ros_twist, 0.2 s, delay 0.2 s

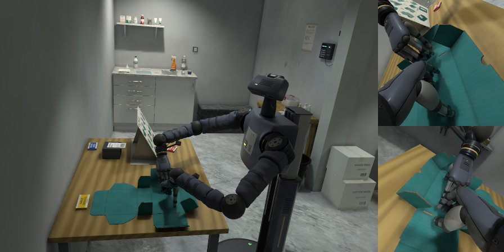R 512 -84 49, -17 -1 -98, -3 100 0, 19, tips 15 30 124, 21 64 125, 4 64 126, -13 65 121, -28 67 110. L 503 38 14, 0 -1 -100, -20 98 -1, 69, tips 15 11 123, 15 -101 125, 6 -43 75, -10 -40 66, -21 -39 60. Base. Camera 654 1284 861, -16 -93 -34, -99 14 8

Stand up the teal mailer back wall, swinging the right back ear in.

right_twist: {linear: {x: 0.192, y: -0.008, z: 0.017}, angular: {x: 0.00, y: 0.00, z: 0.00}}
right_gripper: {position: 0.019}
right_thumb: {thumb_x: 0.000, thumb_y: 0.000, thumb_z: 0.000}
right_index: {index_x: 0.000, index_y: 0.000, index_z: 0.000}
right_middle: {middle_x: 0.000, middle_y: 0.000, middle_z: 0.000}
right_ring: {ring_x: 0.000, ring_y: 0.000, ring_z: 0.000}
right_little: {little_x: 0.000, little_y: 0.000, little_z: 0.000}
left_twist: {linear: {x: 0.000, y: 0.000, z: 0.000}, angular: {x: 0.00, y: 0.00, z: 0.00}}
left_gripper: {position: 0.054}
left_thumb: {thumb_x: 0.000, thumb_y: 0.000, thumb_z: 0.000}
left_index: {index_x: 0.000, index_y: 0.000, index_z: 0.000}
left_middle: {middle_x: 0.000, middle_y: 0.000, middle_z: 0.000}
left_ring: {ring_x: 0.000, ring_y: 0.000, ring_z: 0.000}
left_little: {little_x: 0.000, little_y: 0.000, little_z: 0.000}
cmd_vel: {linear: {x: 0.000, y: 0.000}, angular: {z: 0.00}}
